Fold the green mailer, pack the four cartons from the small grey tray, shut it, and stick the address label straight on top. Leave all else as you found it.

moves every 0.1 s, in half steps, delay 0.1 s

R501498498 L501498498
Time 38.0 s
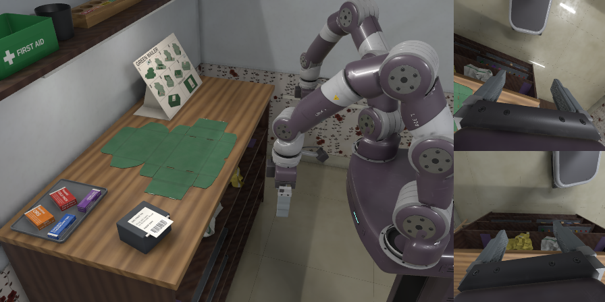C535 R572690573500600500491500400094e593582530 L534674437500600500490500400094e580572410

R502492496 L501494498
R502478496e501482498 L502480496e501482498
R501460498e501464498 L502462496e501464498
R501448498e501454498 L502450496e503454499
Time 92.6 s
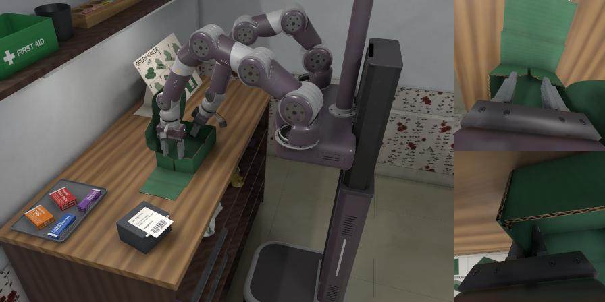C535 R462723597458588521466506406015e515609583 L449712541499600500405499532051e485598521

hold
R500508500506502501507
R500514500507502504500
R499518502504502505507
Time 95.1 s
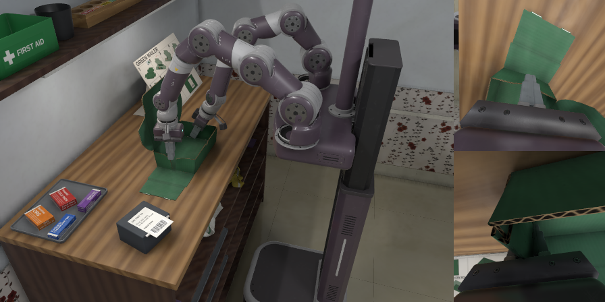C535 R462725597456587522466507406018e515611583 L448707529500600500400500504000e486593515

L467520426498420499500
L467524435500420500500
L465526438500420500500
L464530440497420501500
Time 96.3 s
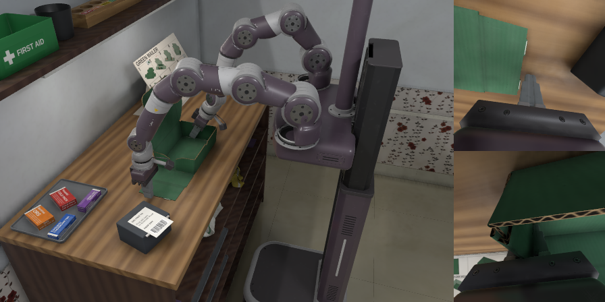C535 R462725597456587522466507406018e515612583 L431726500500600500469500405000e473613496

hold
L499510502
L497520501
L500520504
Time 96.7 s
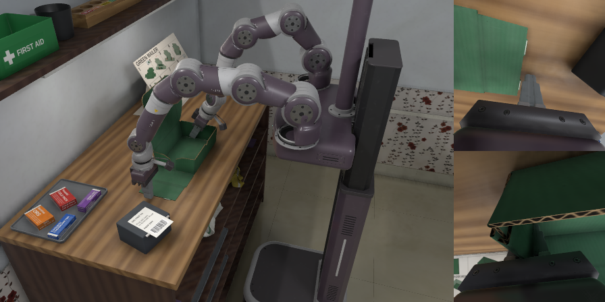C535 R462725597456587522466507406018e515612582 L430727501500600500468500405000e473614496

L502510510
L506504514
L507500517
L505492512
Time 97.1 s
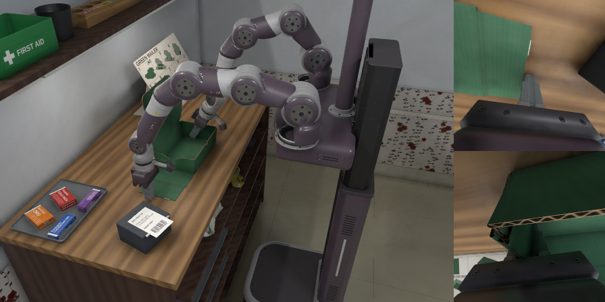C535 R462725597456587522466507406018e515612582 L431729503500600499468499405000e472616497

L505482512
L508470515
L508462518
L512460524
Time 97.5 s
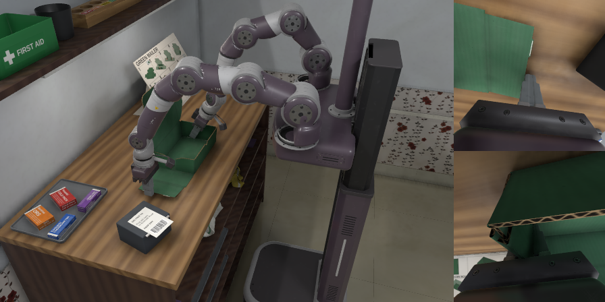C535 R462725597456587522466507406019e516612583 L431725504499600499469499405000e473613498

L514462530
L515466535
L518470539
L518476543
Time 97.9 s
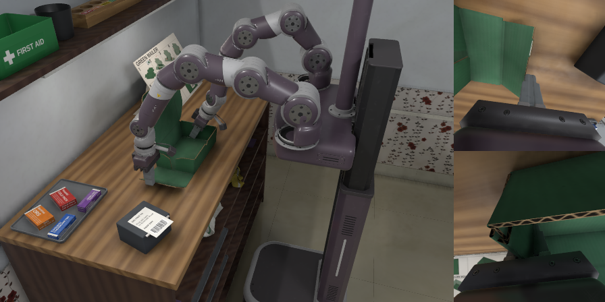C535 R462725597456587522466507406019e515612583 L432716508499600499469498405000e476606501

L519482546
L519490549
L519492546
L519498546
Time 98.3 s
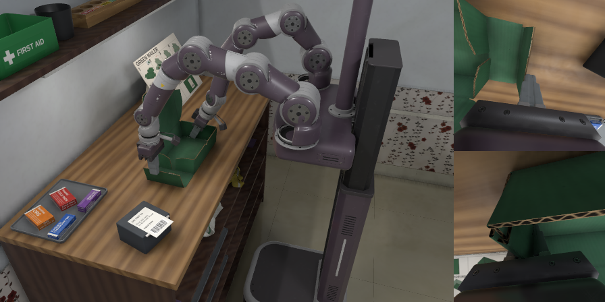C535 R462725597456587523466507406018e515612582 L435712517500600499468499405000e478601506

L516506547
L517518545
L513528539
L502544508
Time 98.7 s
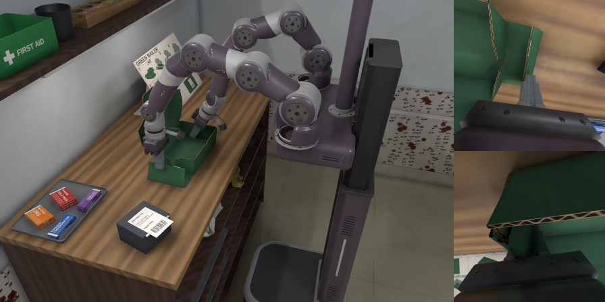C535 R462725597456587523466507406018e515612582 L439714526500600499468499405000e480602511

L493558476
L487564457
L488562455
L494540472
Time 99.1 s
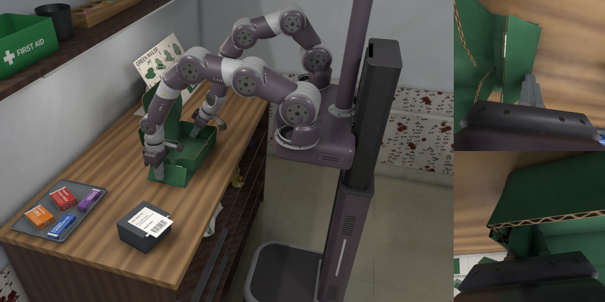C535 R462725597456587523466507406018e515612582 L437726522501600500468500405000e477611511

L501520494
L501502507
L502500513502500501500
L503492511504500500500
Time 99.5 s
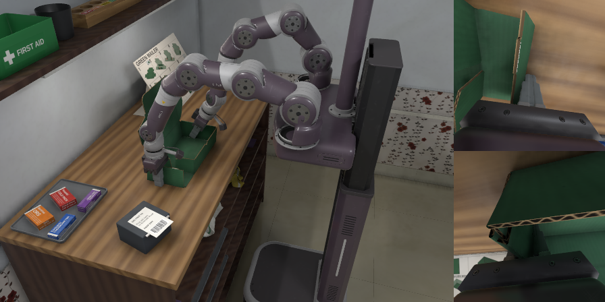C535 R462725597456587523466507406019e515612582 L437729520500600500468500405000e475615509

L502480508508500498500
L504466509514500494500
L506458514520500492500
L508454523524500493500
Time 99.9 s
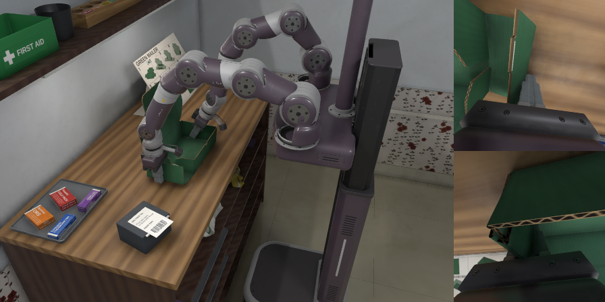C535 R462725597456587522466507406019e515612583 L437724521503600507468507406000e475612507

L509454530524498493500
L513456536520498492500
L514464537514500494500
L505492512
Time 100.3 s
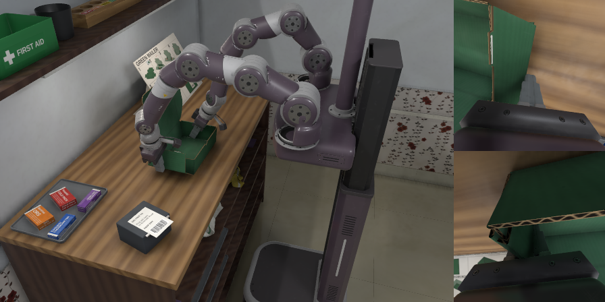C535 R462725597456587522466507406019e515612583 L439715526508597522469523408000e476606504

L493518476502500501500
L483514443
L478494431500498500520
L485476451503500499500
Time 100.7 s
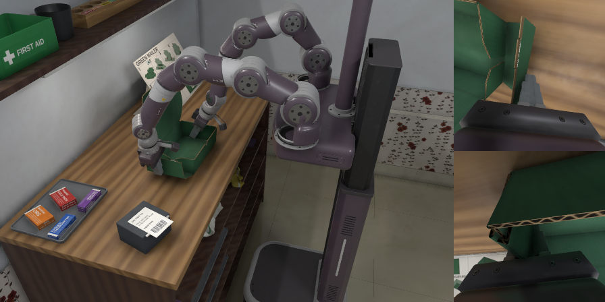C535 R462725597456587523466507406019e515612582 L437717520508597523469524408002e476607501

L498470487506500497528
L511464531508500498500
L522464566508500498504
L527474585508500498500
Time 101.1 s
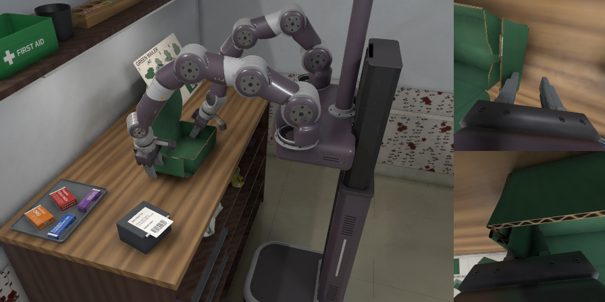C535 R462725597456587523466507406019e515612583 L437710520509596528469529409050e476604497

L530490593509500496500
L529512590511500497500
L528528580510500498500
L523528560501500512500
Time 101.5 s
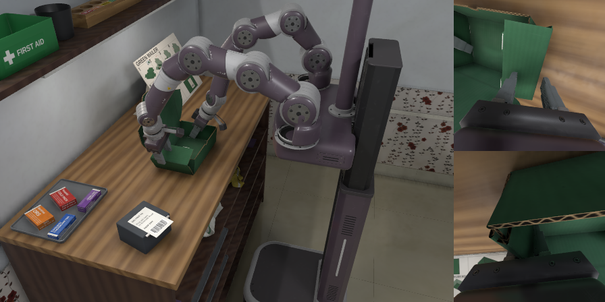C535 R462725597456587523466507406019e515612582 L442710539511594533470535411049e479602506

L517522541492500528500
L509522521485498537500
L503530506481496540495
L497532496482494538500
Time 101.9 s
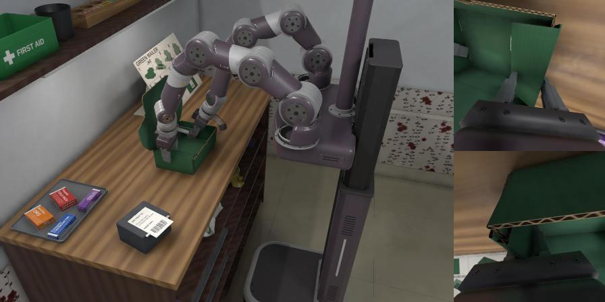C535 R462725597456587523466507406019e515612582 L445715546492596527465523409049e483601515

L497532489485494533492
L495530484484492530500
L496530482484492530483
L494526481484490530500
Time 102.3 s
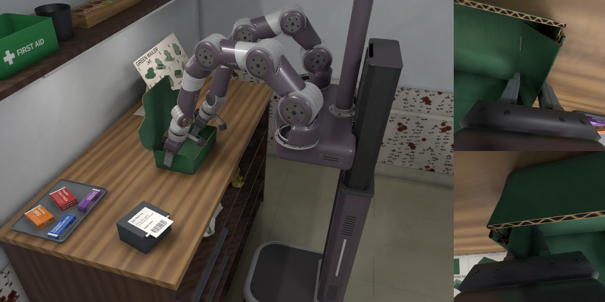C535 R462725597456587523466507406019e515612582 L444721545469594516467505406030e489605520

L498524483485490528490
L499516488491494518490
L504510493496498507490
L506506497496498503491
